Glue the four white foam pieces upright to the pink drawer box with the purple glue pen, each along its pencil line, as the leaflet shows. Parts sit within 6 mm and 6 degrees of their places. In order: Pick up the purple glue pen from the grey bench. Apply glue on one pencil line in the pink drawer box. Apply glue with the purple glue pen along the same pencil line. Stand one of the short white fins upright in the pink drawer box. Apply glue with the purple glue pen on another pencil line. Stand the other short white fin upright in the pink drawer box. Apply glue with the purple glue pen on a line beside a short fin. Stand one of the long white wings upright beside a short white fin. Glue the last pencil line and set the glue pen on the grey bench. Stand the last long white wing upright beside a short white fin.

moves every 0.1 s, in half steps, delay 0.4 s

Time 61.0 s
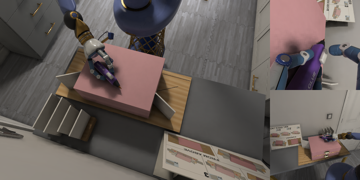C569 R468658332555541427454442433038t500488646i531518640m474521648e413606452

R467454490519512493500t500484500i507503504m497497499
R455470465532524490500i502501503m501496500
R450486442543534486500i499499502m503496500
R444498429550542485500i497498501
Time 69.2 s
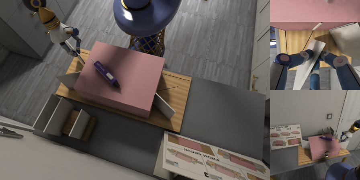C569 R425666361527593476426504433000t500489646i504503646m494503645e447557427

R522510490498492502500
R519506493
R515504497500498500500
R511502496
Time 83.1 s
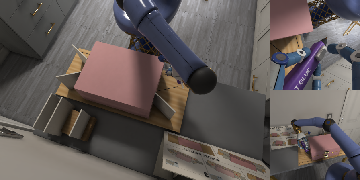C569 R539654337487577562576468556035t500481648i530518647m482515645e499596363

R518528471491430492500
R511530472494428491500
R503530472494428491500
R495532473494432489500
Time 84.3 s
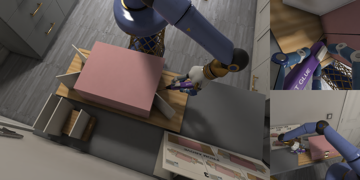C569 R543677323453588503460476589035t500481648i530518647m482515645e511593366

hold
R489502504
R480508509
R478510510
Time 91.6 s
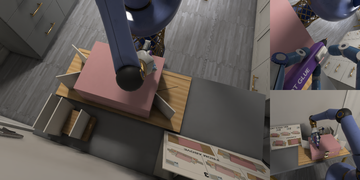C569 R502647342531568566593466491036t500481648i531518640m481514644e470577377

R435500486505592485500
R437502489503592484500
R439504489501590486500
R441506487497590485500
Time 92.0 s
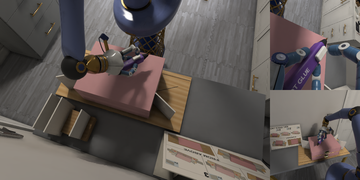C569 R490647338572560536564463433036t500481648i531518640m481514644e454573390

R447508488494582487500
R455512490496572489500
R465524492497558493500
R474536495497542495500
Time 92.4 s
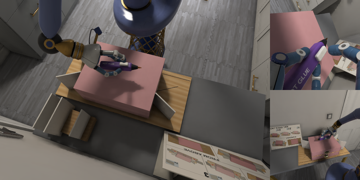C569 R477648334585550482504460409036t500481648i531518640m481514644e446566407

R486540499498524498500
R496536501
R500522500
R502508500500500502500
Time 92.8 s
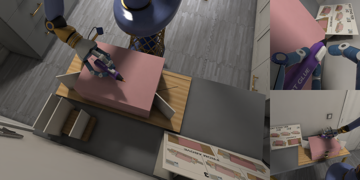C569 R468651330570543442458459419036t500481648i531518640m481514644e443564416

hold
hold
Rt500509497i507504500m508492496
R500498500t500503499i502501500m503497499
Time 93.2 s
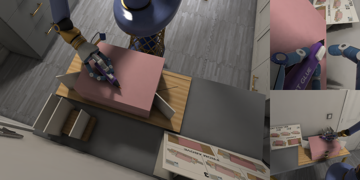C569 R466658330566542437452459423036t500481648i531518640m481514644e440566415

R500496502t500499500i499500500m499500500
R498494502t500499500i498499500m499500500
R495480505t500498499i499500500m499500499
R490464510t500498499i502501500m498501499
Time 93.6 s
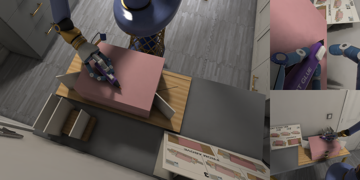C569 R466657330565542437453458423039t500480648i534520640m481515645e440566416

R484450511500500502500t500494499i505503502m494502500
R478444508497498506500t500490499i506503504m493502501
R474454489492494521500t500490499i505503505m495501502
R468470466489490539500t500494500i502501504m497500502
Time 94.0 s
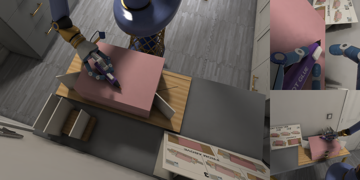C569 R465653331565542437453458423041t500478648i532519640m479515644e443563417

R464486443486482556500t500498500i499499502
R460498428483476570500
R460508418484472576500i497498501
R463514412488468579500i496498501m499500500
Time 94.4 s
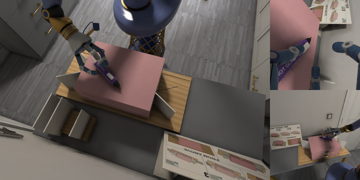C569 R459644329561549438463448423057t500467647i539523645m473517646e450557420

R465518410494462578500i496498501
R468520409498460577500i496498500
R468522409502456576500i496498500
R467522411505454572500i496497500
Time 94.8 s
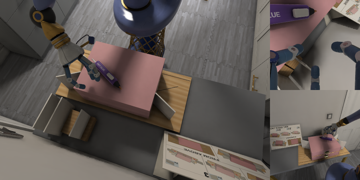C569 R449646310538573443521434428055t500467647i535520646m472517647e454558410

R471524415510456567500i496498500
R473524424514460559500
R479520435513466549500
R485518448511472539500
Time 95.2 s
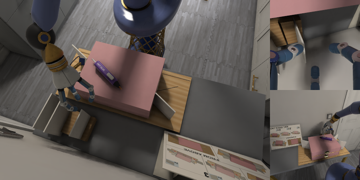C569 R442650293515587453568456441052t500467647i531518647m471517647e461566393

R490516464509480528500
R494512475509486520500
R496508487504492511500
hold
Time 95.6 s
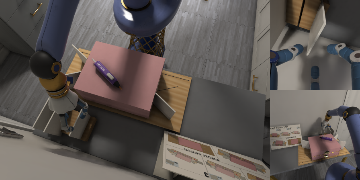C569 R437655279494593463591490461051t500467647i529517647m471517647e467579377

hold
hold
hold
hold
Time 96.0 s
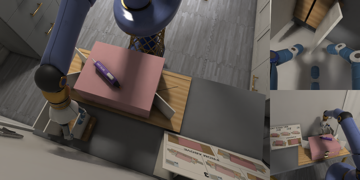C569 R436657276488593466594500467051t500467647i529517647m471517647e469584373

R500514502t500506500i496497500m504497500
R498528502
R498532502t500506500i496497500m504497500
R498528502t500506500i496498500m504498500
R500526502t500505500i496498500m504498500
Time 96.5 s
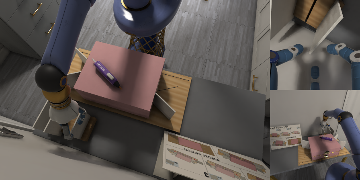C569 R436659276488593466594500467046t500470647i527516647m473516647e469584373

R500524500t500505500i496498500m504498500
R500522500t500505500i496498500m504498500
R500518500t500505500i496498500m504498500
R500510500t500505500i496497500m504498500
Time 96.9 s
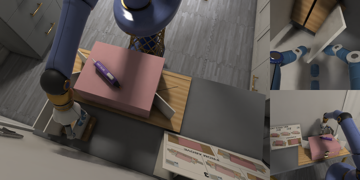C569 R436665276488593466594500467034t500477647i522513647m478513647e468586372

Rt500505500i496497500m504497500
Rt500505500i496497500m504497500
Rt500505500i496498500m505497500
Rt500505500i495498500m505498500
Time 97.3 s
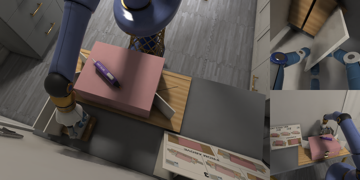C569 R436668276488593466594500467024t500482647i518511647m481511647e468587372

Rt500505500i495498500m505498500
Rt500501500i495497500m505497500
Ri495496499m500499499
Rt500500499i495496499
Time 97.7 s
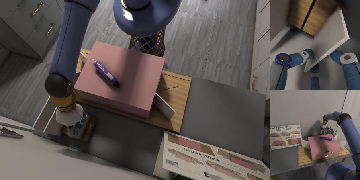C569 R436668276488593466594500467012t500489647i513508647m487508647e468587372

Ri495496499
Ri495496499m499500500
Rt500503499i498498499m501499500
Rt500512495i488492492m511493494
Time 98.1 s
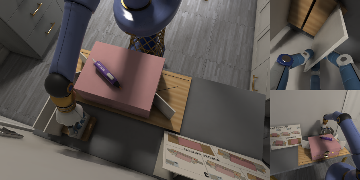C569 R436668276488593466594500467008t500488647i509506647m488507646e468587372

Rt500520489i479486483m521488486
Rt500524484i474482476m525485480
Ri476483478m522486482
Rt500523485i476482479
Ri477482479m523485482
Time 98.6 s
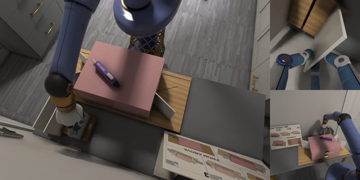C569 R436668276488593466594500467002t500489647i505506646m492506645e468587372

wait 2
R500478502
R500456500
R506438501500502500500
R518430501500506500500
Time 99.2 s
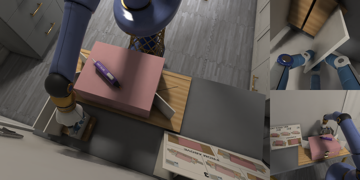C569 R436668276488593466594500467000t500491646i504505645m493506644e468587372

R548418503500514500500
R580408506502524500500
R604402511502530500500
R617402515502532502500
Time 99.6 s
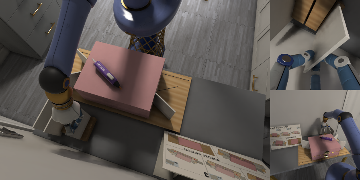C569 R437656276487593466594500465000t500491646i504505645m493505644e470582374

R625414527502534502500
R631428540502534500500i478481480
R634448555502532500500
R636468567502532500500e581460545
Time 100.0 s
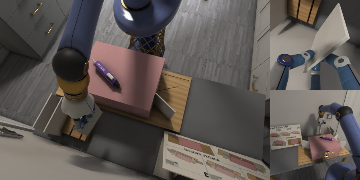C569 R458636278480593469585501447000t500491646i504505645m494505644e485571377

R637480576502530500500
R634486579502530500500
R632494581504530501500
R632504581504530501500
